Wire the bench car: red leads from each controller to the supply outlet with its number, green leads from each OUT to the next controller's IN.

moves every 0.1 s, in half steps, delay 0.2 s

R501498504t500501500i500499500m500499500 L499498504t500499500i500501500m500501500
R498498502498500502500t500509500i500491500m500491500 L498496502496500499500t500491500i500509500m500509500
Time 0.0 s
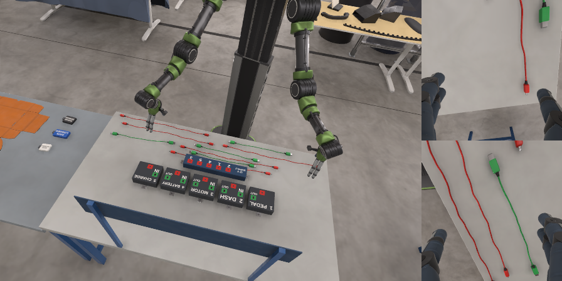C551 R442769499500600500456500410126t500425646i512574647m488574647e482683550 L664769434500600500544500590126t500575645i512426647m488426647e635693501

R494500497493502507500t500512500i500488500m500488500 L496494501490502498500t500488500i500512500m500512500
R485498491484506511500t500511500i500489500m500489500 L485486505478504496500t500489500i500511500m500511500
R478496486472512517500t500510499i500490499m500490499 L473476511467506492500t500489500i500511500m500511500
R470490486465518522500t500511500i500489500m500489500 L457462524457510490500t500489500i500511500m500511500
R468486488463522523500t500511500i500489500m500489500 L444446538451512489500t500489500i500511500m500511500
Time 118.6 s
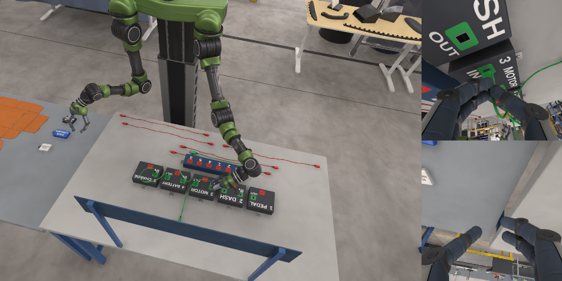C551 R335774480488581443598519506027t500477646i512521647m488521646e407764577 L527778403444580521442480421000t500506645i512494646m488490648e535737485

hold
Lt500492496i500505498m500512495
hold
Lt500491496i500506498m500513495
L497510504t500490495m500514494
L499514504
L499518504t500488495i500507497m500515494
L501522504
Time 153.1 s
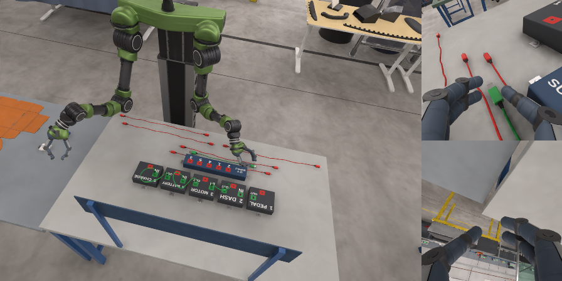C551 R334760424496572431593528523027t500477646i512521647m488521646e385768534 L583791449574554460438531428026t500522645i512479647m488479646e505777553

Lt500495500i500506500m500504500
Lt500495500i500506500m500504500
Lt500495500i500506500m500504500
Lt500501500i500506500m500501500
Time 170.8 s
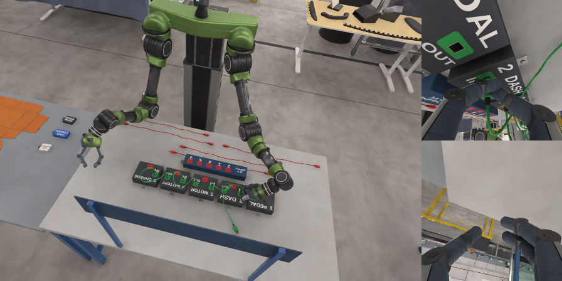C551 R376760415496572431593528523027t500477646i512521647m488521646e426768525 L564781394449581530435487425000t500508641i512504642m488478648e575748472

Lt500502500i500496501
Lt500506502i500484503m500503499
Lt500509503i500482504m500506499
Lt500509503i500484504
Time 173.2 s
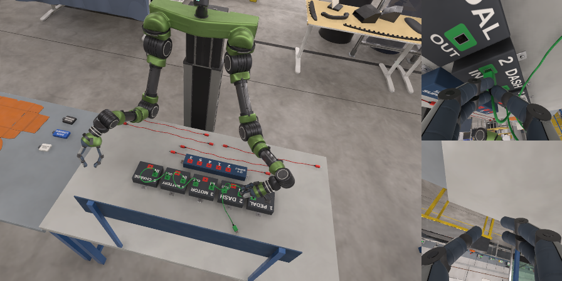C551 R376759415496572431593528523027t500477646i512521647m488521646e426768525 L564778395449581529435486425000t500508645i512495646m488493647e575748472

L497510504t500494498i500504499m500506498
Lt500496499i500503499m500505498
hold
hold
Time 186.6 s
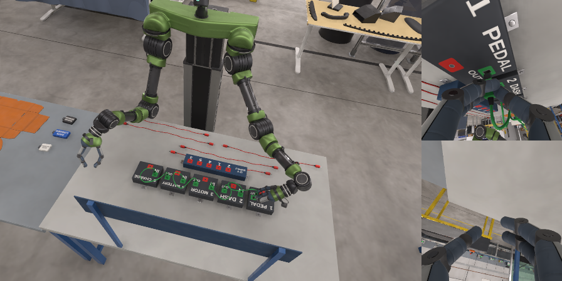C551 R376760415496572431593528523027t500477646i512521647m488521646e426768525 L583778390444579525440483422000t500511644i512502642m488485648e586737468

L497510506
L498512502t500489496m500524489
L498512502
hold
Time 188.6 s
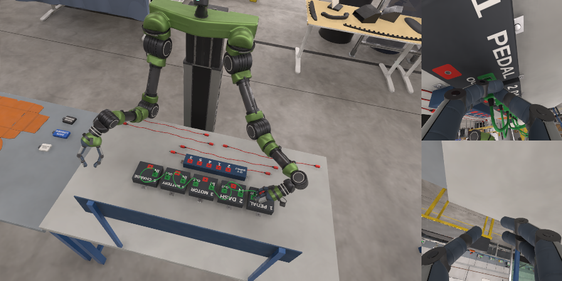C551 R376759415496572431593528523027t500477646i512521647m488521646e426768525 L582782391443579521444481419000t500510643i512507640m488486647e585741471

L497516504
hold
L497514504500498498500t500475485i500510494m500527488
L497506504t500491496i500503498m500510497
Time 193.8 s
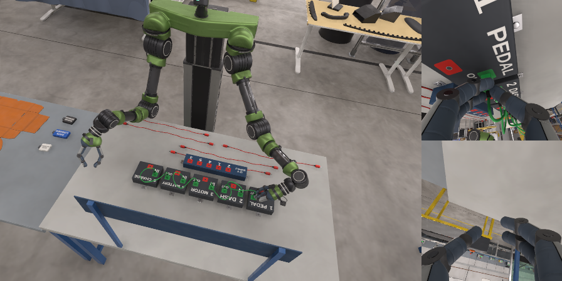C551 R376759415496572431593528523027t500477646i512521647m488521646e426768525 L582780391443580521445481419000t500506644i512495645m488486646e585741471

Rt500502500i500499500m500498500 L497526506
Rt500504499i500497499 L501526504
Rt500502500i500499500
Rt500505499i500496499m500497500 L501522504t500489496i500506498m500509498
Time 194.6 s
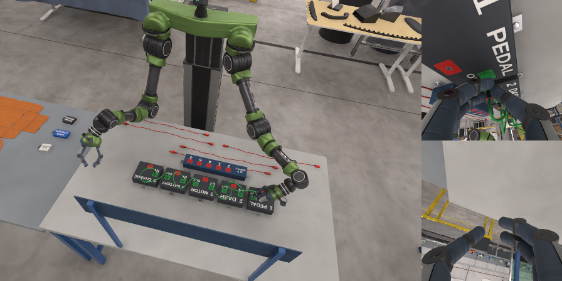C551 R375760415496572431593528523021t500481645i512519647m488519647e426768525 L582780391443579521445482419000t500507644i512495645m488486646e585741470

R568454497499490514500 L528474524t500504500i500495500m500495500
R595438494498486520500 L541458532496500499500t500513500i500488501m500491500
R620428493498484522500 L549442532494500499500i500489502m500494501
R630426492498482522500 L553426522493500497500t500509501i500491502m500498501
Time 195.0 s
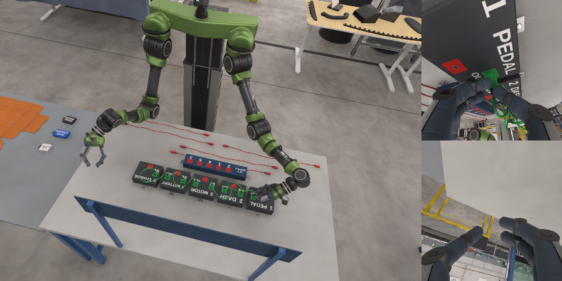C551 R382756414495572431591532526023t500479645i512519646m488519646e428769524 L584778392443580521445481419007t500511645i512491645m488482646e585742472

R636426494498482522500 L552402506489502494500i500495501
R637430498498480520500 L549378489484502489500
R640434501498480520500 L545360480480504486500
R642440505501480518500 L537352475478504486500
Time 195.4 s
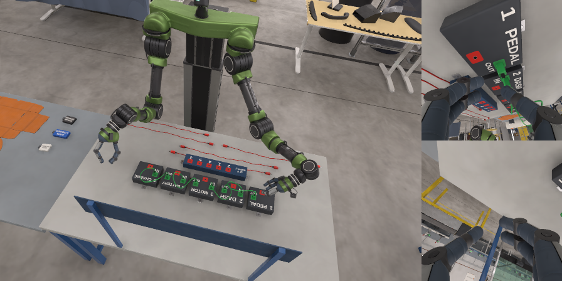C551 R401745412492570429584543533023t500479645i512519646m488520646e434769523 L592767395445581517444479420025t500522645i512480647m488478647e589742473

R645446510501480516500 L527356466480504488500
R646452512503478515500 L512366458480504488500
R650460517506478513500 L498378447482504490500
R649466519508476514500 L485384442482504490500
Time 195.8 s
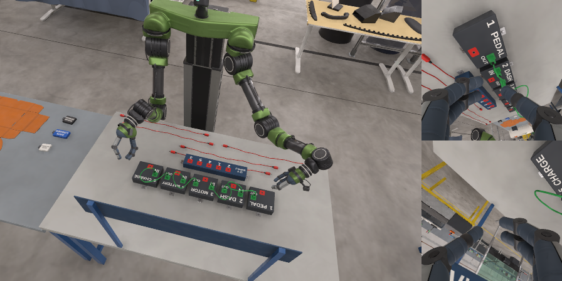C551 R423735413492570429575551542023t500479645i512519646m488520646e441768520 L598746390451587509441474423026t500522646i512479647m488479647e593733469

R650476523511476514500 L477388439482502490500
R652486527513476515500 L473390440483502493500
R651498531517476516500 L471390441483502493500
R650508533521476516500 L468388445485502495500
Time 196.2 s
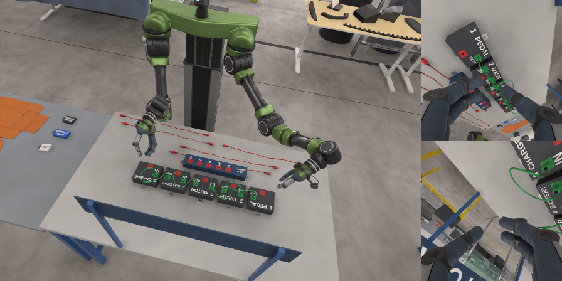C551 R446731415495572431565555552023t500479645i512519646m488520646e450767518 L597728381456590501438471427026t500522646i512479647m488479647e594721462

R650518537525474517500 L466388446485502495500
R647528541527474519500 L465386450487504495500
R642538544531474520500 L460386454489504496500
R638548547532476523500 L459384458490504498500
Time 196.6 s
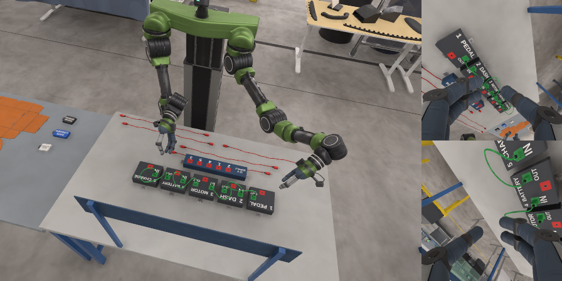C551 R470732420497579439553553566023t500479645i512519646m488520646e460765517 L593712371458591495436467430026t500522646i512479647m488479647e593709456

R633556552536476525500 L456386463
R626562555537476528500 L455388467498502502500
R617566557539476530500 L459406478502502502500
R609570558539478530500 L465426489506502503500
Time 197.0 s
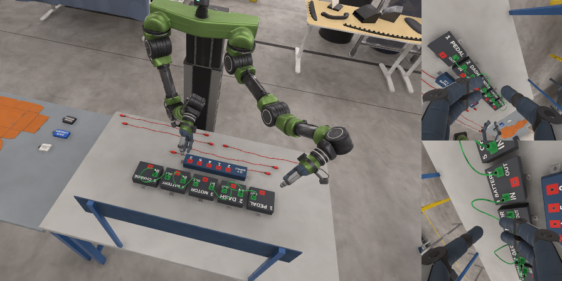C551 R491740427493588453537546580023t500479645i512519646m488520646e469763518 L587695364459591492435464433026t500522646i512479647m488479647e590692451

R598570560539480532500 L476454497
R590570560538480534500
R582570561536480533500 L493490505
R576568560536482535500
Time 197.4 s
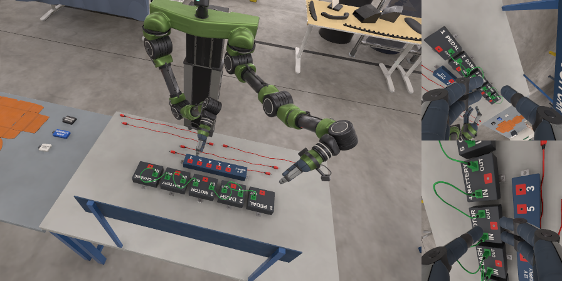C551 R507751436482594470521533592023t500479645i512519646m488520646e478761519 L582684362458590494434465433026t500522646i512479647m488479647e587675450

R568566560536482535500
R562564561536484535500
R556560560536484537500
R552556559536486537500
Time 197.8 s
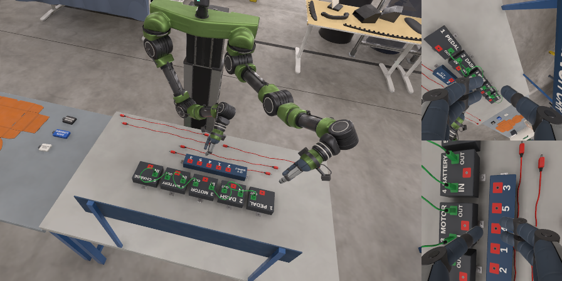C551 R519761445466593486506518598023t500479645i512519646m488520646e484758521 L582684361458590495434465433026t500522646i512479647m488479647e587674450

R546552558535486539500
R542548557535488539500
R536544556533488539500
R533540553531488539500
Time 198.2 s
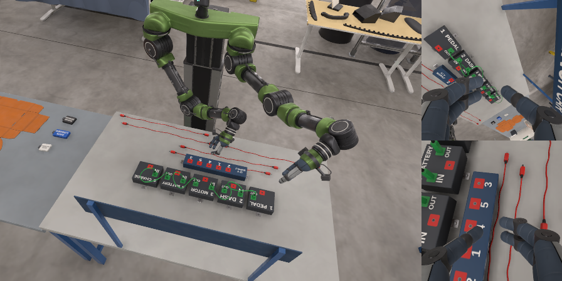C551 R526770454448586499497499600023t500479645i512519646m488520646e491755523 L582684361458590495434465433026t500522646i512479647m488479647e587674450

R524530545526490532500
R516520536520494524500
R508510522513496515500
hold
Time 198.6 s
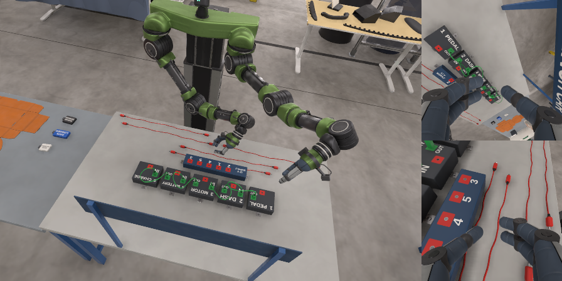C551 R531776461434574508493484598023t500479645i512519646m488520646e497751523 L582684361458590495434465433026t500522646i512479647m488479647e587674450

hold
hold
hold
hold
hold
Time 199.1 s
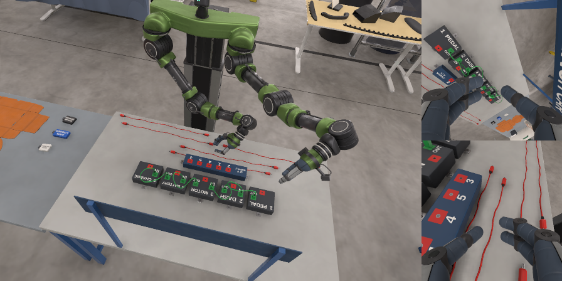C551 R532777464429569511493477597023t500479645i512519646m488520646e500749523 L582684361458590495434465433026t500522646i512479647m488479647e587674450

R497500504 L497498507
hold
hold
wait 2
B497503500
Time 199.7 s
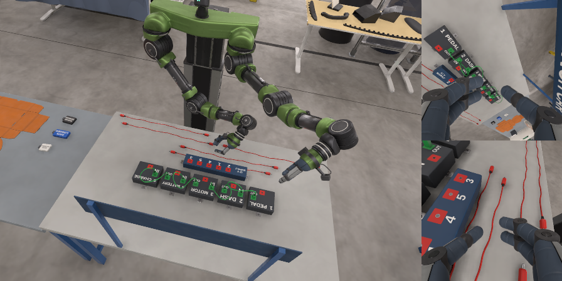C551 R532777464429569511493477597023t500479645i512519646m488520646e499749523 L582684362458590495434465433026t500522646i512479647m488479647e587675450

B487510500
R499498504 B474520500
B463528500
L511492518 B459531500
B462528501
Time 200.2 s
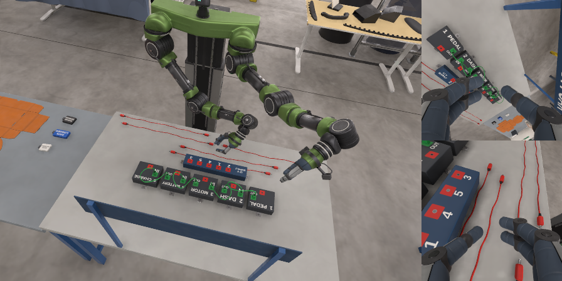C551 R535777467429570511493477597023t500479645i512519646m488520646e504749527 L585684364458591495434466433026t500522646i512479647m488479647e592675454

B472521501
B486511500
hold
hold
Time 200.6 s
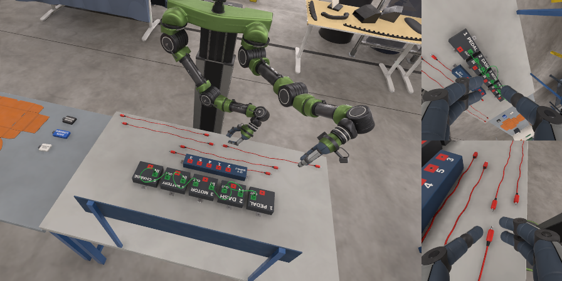C551 R553777482428569510493478597023t500479645i512519646m488520646e519749540 L604683380457590494435464433026t500522646i512479647m488479647e607675466

hold
hold
hold
hold
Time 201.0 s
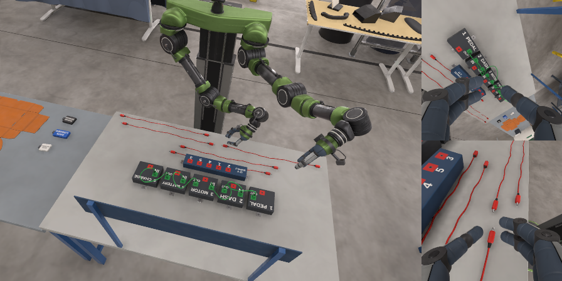C551 R550777479429570511493477597023t500479645i512519646m488520646e519749540 L600684377458591495434466433026t500522646i512479647m488479647e606675466

hold
hold
hold
hold
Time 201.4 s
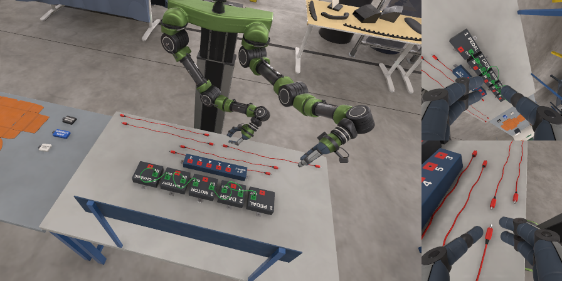C551 R552777481429569511493477597023t500479645i512519646m488520646e520749540 L603683379457590494435465433026t500522646i512479647m488479647e607675467

hold
hold
hold
R495498503503500505500
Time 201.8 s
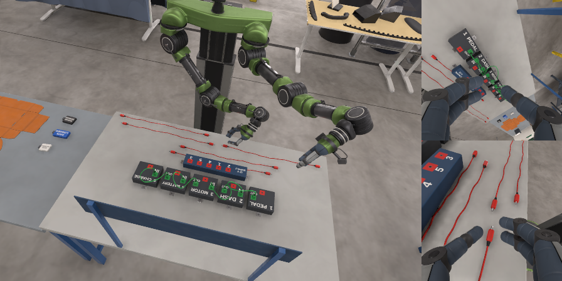C551 R551777480429569511493477597023t500479645i512519646m488520646e519749540 L602683378458590495434465433026t500522646i512479647m488479647e607675467

R491500504506500509500
R489510506509500516500
R488520508511500518500
R491526506509500516500
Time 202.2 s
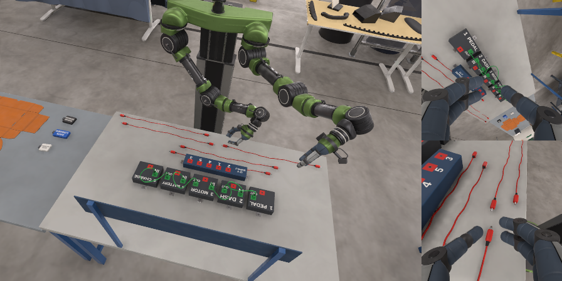C551 R551777481428568512493476597023t500479645i512519646m488520646e520749540 L602683379458590495434465433026t500522646i512479647m488479647e607675467

R493528505
R495520503
hold
R497504504
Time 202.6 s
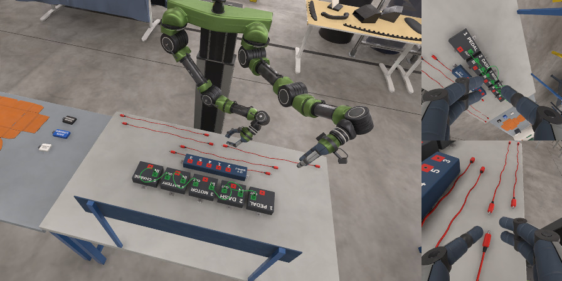C551 R550780481422561515496471596023t500479645i512519646m488520646e521747539 L602683379458590495434465433026t500522646i512479647m488479647e607675467

hold
hold
hold
R500516502500502500500
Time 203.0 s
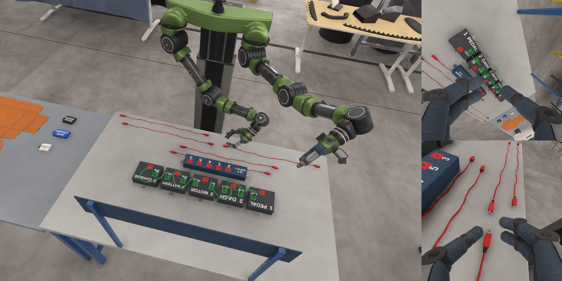C551 R550782482422560515496470595023t500479645i512519646m488520646e521747539 L602683379458590495434465433026t500522646i512479647m488479647e607675467

R499536504
R499554504
R499560504500502498500
R499556504
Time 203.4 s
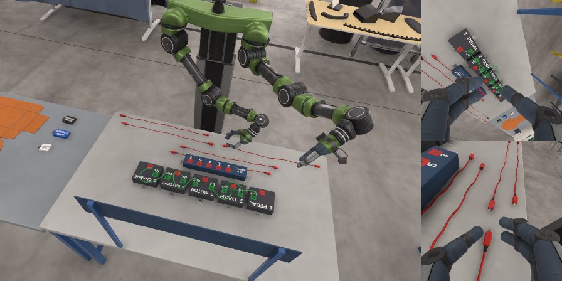C551 R550785482422560516497470595023t500479645i512519646m488520646e521747539 L602683379458590495434465433026t500522646i512479647m488479647e607675467

R500548502t500503500i500496500m500496500
R499534504t500504500m500495500
R500522502t500504500i500496500
Rt500504500i500496500m500495500
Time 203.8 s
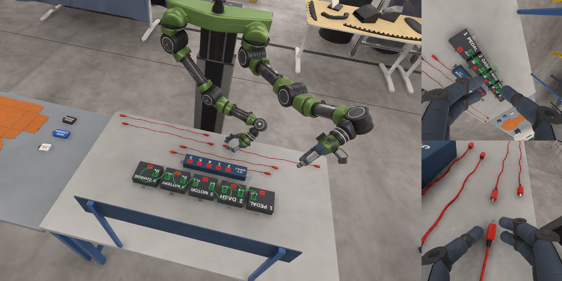C551 R550794482422560517497470595020t500480645i512518646m488518646e522746538 L602683379458590495434465433026t500522646i512479647m488479647e607675467

Rt500504500i500496500m500495500
Rt500504500i500496500m500495500
Rt500504500i500496500m500495500
Rt500499500i500496500m500500499
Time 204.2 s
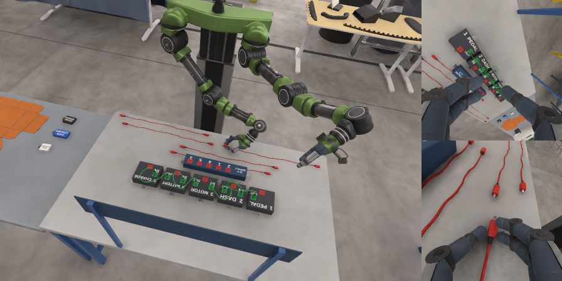C551 R550796482422561517497470595011t500485645i512513646m488513647e522745538 L602683379458590495434465433026t500522646i512479647m488479647e607675467

Ri500496500m500500499
Ri500495500
Ri500495500
Rt500503499i500498499m500497499
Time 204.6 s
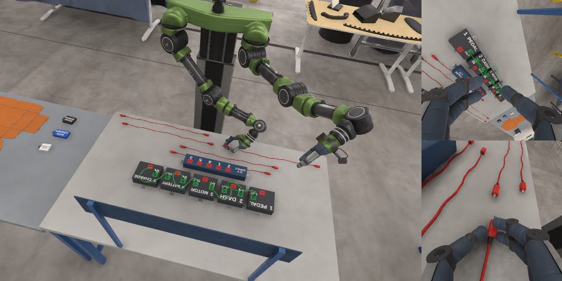C551 R550796482422561517497470595008t500485645i512509646m488513646e522745538 L602683379458590495434465433026t500522646i512479647m488479647e607675467

Rt500510496i500494497m500492497
Rt500512495i500494496m500491496
R497498504i500494497m500490496
Rt500510496i500495498m500488495
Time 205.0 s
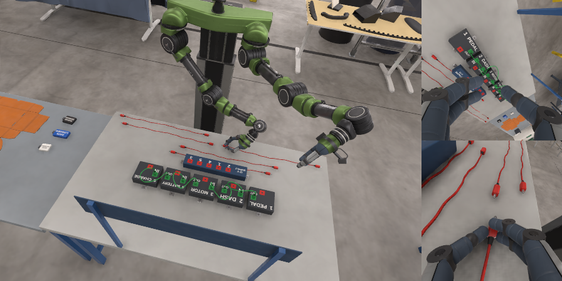C551 R550796482422561517497470595003t500488644i512503645m488512646e522745538 L602684379458590495434465433026t500522646i512479647m488479647e607675467

Rt500512495i500495498m500485494
Rt500513494i500494497m500484493
R498490502t500519490i500490494m500478490
R498478502t500521488i500488493m500476488
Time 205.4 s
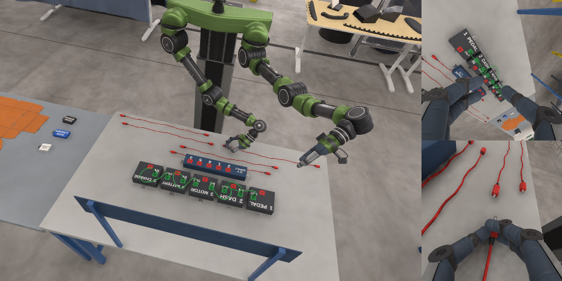C551 R550796482422561517497470595000t500490643i512499643m488513646e522746538 L602683379458590495434465433026t500522646i512479647m488479647e607675467

R498460500497500495500t500522487m500474487
R499438494496500491500i500489494
R501434486492502480500t500522488i500489493m500473486
R501442476488502469500m500472485
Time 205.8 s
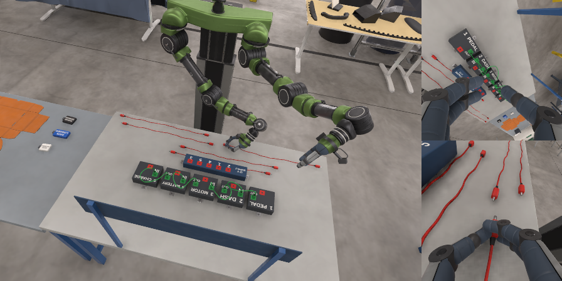C551 R550793482423561516497470595000t500492642i512497641m488513646e522746538 L602684379458590495434465433026t500522646i512479647m488479647e607675467

R502458468485502462500t500522487i500488493m500471485
R501470462482502458500t500523487m500470484
R500478457480502455500t500524486i500487492
R500480457479502453500m500469483
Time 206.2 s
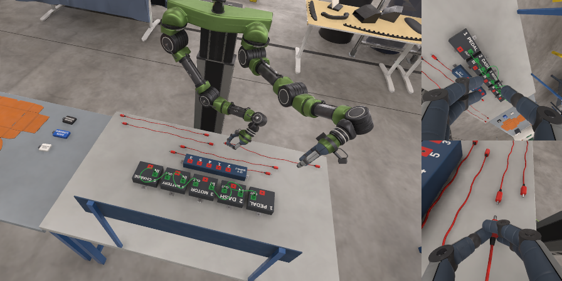C551 R551785477433573513493477597000t500492642i512496641m488513646e518749539 L602683379458590495434465433026t500522646i512479647m488479647e607675467

R497478455479504453500t500525485
R497476455481504451500i500486491m500468482
R493472454480504453500t500526484m500467481
R491472453481504451500
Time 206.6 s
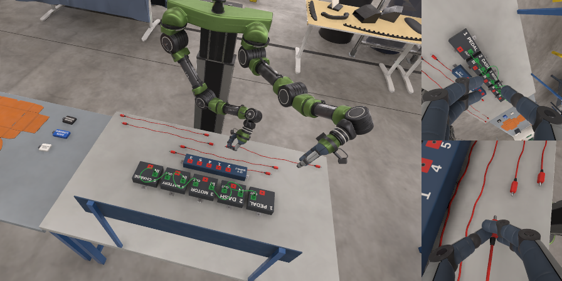C551 R552782471451587506491488599000t500492642i512496641m488513646e512754539 L602684379458590495434465433026t500522646i512479647m488479647e607675467

R489470453479504453500t500527483i500485490m500466480
R487470453479504451500
R483470452480504453500
R481470451481506451500m500465479
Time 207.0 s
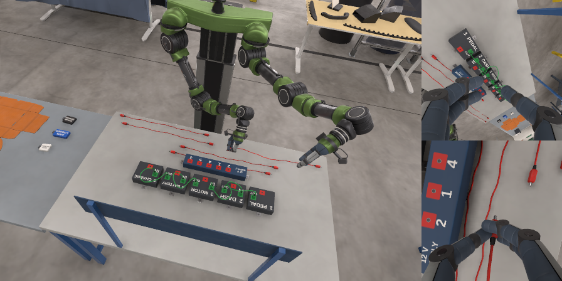C551 R551779463474597497492500600000t500492642i512495641m488513646e506757538 L602683379458590495434465433026t500522646i512479647m488479647e607675467

R479472451483506452500
R477472451483506452500
R475474450485506452500
R473474450485508450500
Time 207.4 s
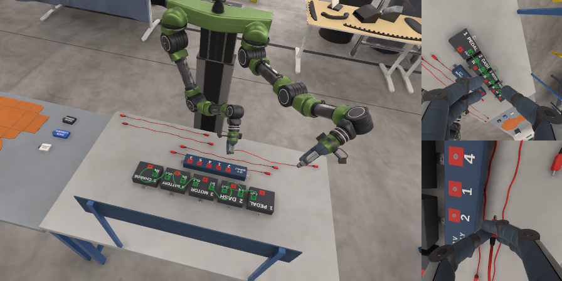C551 R550775455499599488496512599000t500492642i512495641m488513646e499761538 L602683379458590495434465433026t500522646i512479647m488479647e607675467

R473476448487508451500
R474478446488508449500
R476482446489508449500
R476490444491510449500
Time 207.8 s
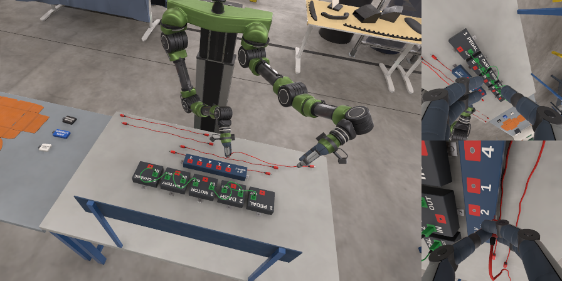C551 R546770446526594479505520598000t500492642i512495641m488513646e492764538 L602683379458590495434465433026t500522646i512479647m488479647e607675467

R479506449495510454500t500526484m500465478
R484532458497508463500
R487548471497506473500
R493548484
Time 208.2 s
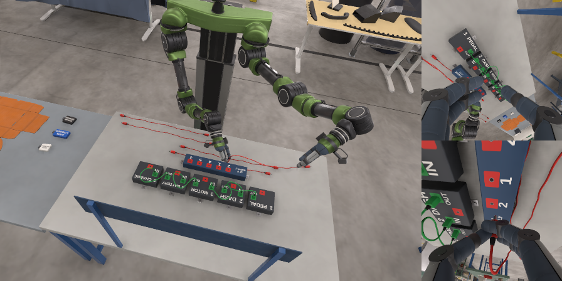C551 R544769438546585474514522597000t500492642i512495641m488513646e485766538 L602683379458590495434465433026t500522646i512479647m488479647e607675467

R495538495
hold
hold
hold
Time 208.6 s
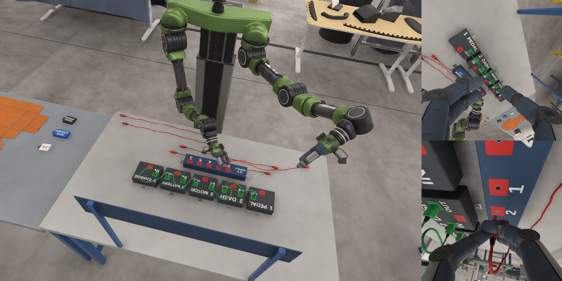C551 R543776434555579472519521596000t500492642i512495641m488513646e482767540 L602683379458590495434465433026t500522646i512479647m488479647e607675467

hold
hold
R510506502502500492500t500526485m500464477
R518514499502500488500
R518520499502500488500
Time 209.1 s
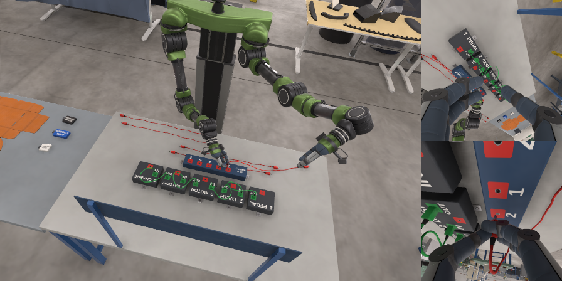C551 R543777434555579472519521596000t500492642i512495641m488513646e481768540 L602684379458590495434465433026t500522646i512479647m488479647e607675467

R510520500502500492500
R504516501
R500514502
hold
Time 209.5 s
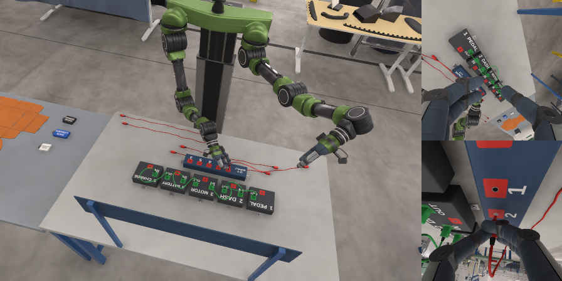C551 R546780434559576473520519596000t500492642i512495641m488513646e481768541 L602684379458590495434465433026t500522646i512479647m488479647e607675467

hold
hold
hold
R502510500502500500500
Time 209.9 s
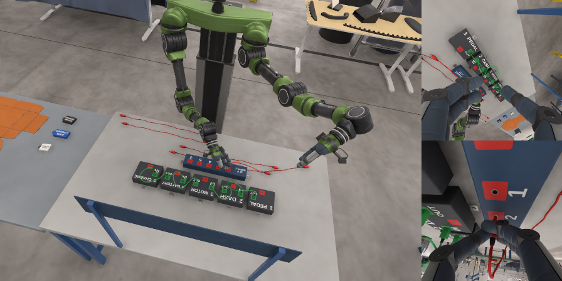C551 R546781434560576473520519596000t500492642i512495641m488513646e481768541 L602683379458590495434465433026t500522646i512479647m488479647e607675467

R505514497504500501500
R505518497t500525486m500464476
R503524496
R502528498
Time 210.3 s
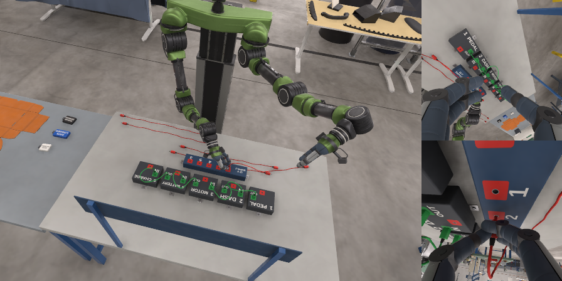C551 R546781433560576473520518596000t500492642i512495641m488513646e481768541 L602683379458590495434465433026t500522646i512479647m488479647e607675467

R502532500
R502526500
Rt500530479m500470485
hold
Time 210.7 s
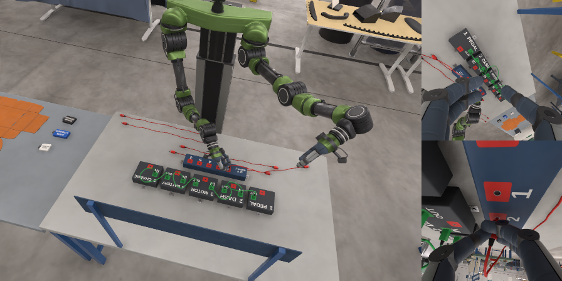C551 R546782433560575474520518596000t500491643i512494641m488512645e481767540 L602683379458590495434465433026t500522646i512479647m488479647e607674467

hold
R499510504t500521488i500490494m500477490
R497498504t500506498i500497498m500492497
R497494504t500498501i500501500m500500499
